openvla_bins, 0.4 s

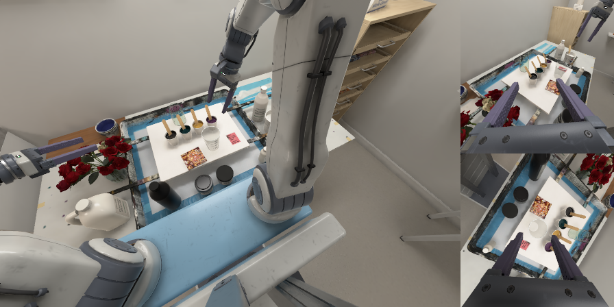R -50 -184 578, -31 56 77, -79 -60 11, 60. L -459 -29 485, 49 -42 76, 87 29 -40, 80. Camera 814, 0 -53 -85

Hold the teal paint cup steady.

103 125 150 116 146 183 179 140 102 167 122 125 145 255
